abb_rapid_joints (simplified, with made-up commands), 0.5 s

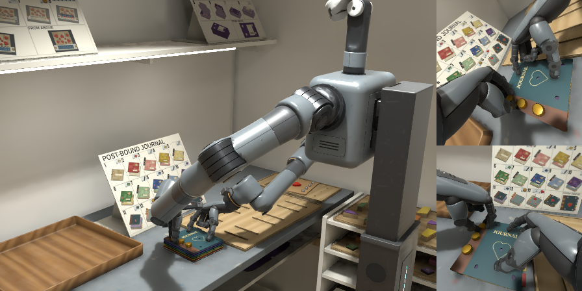R joints 37 12 -88 83 -10 -60 133, 450 182 46, 9 52 -85, 97 -23 -4, 50, tips 20 1 124, 28 92 126, 6 44 74, -13 41 65. L joints 25 71 -64 85 -57 22 111, 495 262 51, 3 -3 -100, -65 76 -4, 11, tips 18 -34 123, 25 -62 124, 6 -61 124, -13 -42 57. Torso joints 778. Base. Camera -516 1480 806, 55 -79 -27, -82 -58 3
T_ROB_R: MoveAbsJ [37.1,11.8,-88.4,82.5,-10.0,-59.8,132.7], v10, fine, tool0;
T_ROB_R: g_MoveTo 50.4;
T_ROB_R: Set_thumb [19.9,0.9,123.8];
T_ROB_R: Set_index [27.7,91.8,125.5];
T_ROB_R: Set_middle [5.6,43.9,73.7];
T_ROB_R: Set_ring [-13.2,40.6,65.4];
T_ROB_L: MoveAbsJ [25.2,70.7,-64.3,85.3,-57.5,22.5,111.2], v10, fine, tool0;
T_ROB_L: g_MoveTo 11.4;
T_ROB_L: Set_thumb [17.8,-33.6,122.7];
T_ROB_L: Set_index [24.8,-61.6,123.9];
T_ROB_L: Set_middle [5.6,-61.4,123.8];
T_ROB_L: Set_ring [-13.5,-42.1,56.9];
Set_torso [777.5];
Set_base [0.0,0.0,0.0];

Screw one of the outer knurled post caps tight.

T_ROB_R: MoveAbsJ [37.0,11.2,-88.8,81.0,-9.9,-59.4,132.8], v20, fine, tool0;
T_ROB_R: g_MoveTo 52.4;
T_ROB_R: Set_thumb [16.5,-0.6,123.5];
T_ROB_R: Set_index [27.5,92.9,125.3];
T_ROB_R: Set_middle [5.6,43.9,73.8];
T_ROB_R: Set_ring [-13.2,40.6,65.5];
T_ROB_L: MoveAbsJ [29.4,61.7,-60.1,69.5,-55.3,52.0,80.8], v150, fine, tool0;
T_ROB_L: g_MoveTo 0.0;
T_ROB_L: Set_thumb [17.8,-42.6,119.8];
T_ROB_L: Set_index [24.9,-56.9,123.1];
T_ROB_L: Set_middle [5.6,-56.4,121.8];
T_ROB_L: Set_ring [-13.4,-42.1,56.9];
Set_torso [776.7];
